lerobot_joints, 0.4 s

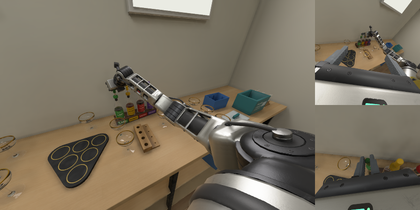R joints 63 25 -32 67 -148 63 15, 729 -257 269, 81 5 -58, 6 -100 0, 15. L joints 116 84 -60 112 -45 68 3, 344 237 568, 52 -78 -33, -78 -60 19, 110. Torso joints 482. Base. Head -42 32. Camera 107 -60 526, 63 -56 -53, -67 -75 0
{"right_j1.pos": 63.3, "right_j2.pos": 24.6, "right_j3.pos": -32.3, "right_j4.pos": 66.6, "right_j5.pos": -148.3, "right_j6.pos": 63.0, "right_j7.pos": 14.7, "right_grip.pos": 14, "left_j1.pos": 115.6, "left_j2.pos": 83.8, "left_j3.pos": -59.9, "left_j4.pos": 112.3, "left_j5.pos": -45.4, "left_j6.pos": 68.4, "left_j7.pos": 2.7, "left_grip.pos": 100, "t1.pos": 481.5, "forward.pos": 0.0, "left.pos": 0.0, "turn_left.pos": 0.0, "pan.pos": -41.7, "tilt.pos": 32.2}

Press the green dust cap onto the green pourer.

{"right_j1.pos": 64.0, "right_j2.pos": 24.6, "right_j3.pos": -32.2, "right_j4.pos": 66.8, "right_j5.pos": -148.0, "right_j6.pos": 63.7, "right_j7.pos": 14.7, "right_grip.pos": 0, "left_j1.pos": 115.7, "left_j2.pos": 83.9, "left_j3.pos": -59.8, "left_j4.pos": 112.4, "left_j5.pos": -45.3, "left_j6.pos": 68.4, "left_j7.pos": 2.7, "left_grip.pos": 100, "t1.pos": 482.0, "forward.pos": 0.0, "left.pos": 0.0, "turn_left.pos": 0.0, "pan.pos": -41.9, "tilt.pos": 32.1}
